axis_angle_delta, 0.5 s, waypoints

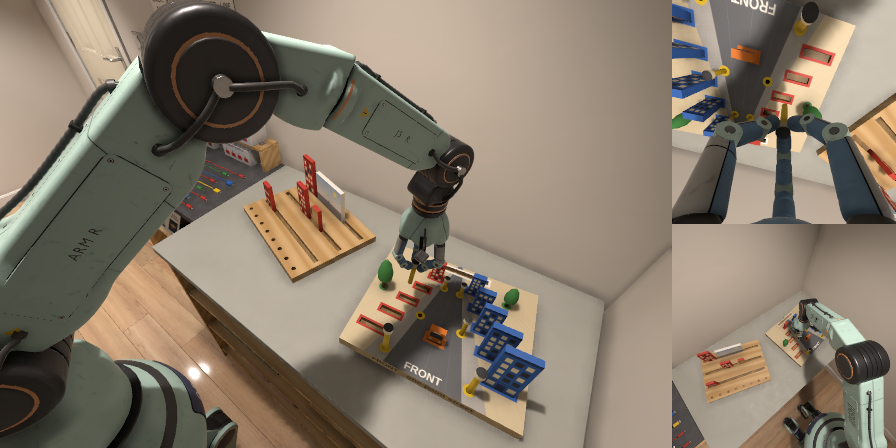R 526 -238 184, -1 0 -100, 13 99 0, 11, tips 0 -14 146, 11 7 145, -11 6 145. Base. Camera 98 -377 683, 57 47 -67, 62 -79 -3

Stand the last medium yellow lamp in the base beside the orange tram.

position: -0.1 -2.8 -7.2; rotation: -0.02 -0.71 0.71 0.7; gripper: 0.0; thumb: 0.0 1.1 -0.6; index: -1.5 -0.8 -0.9; middle: 1.5 -0.8 -0.8
base: 0.0 0.0 0.0
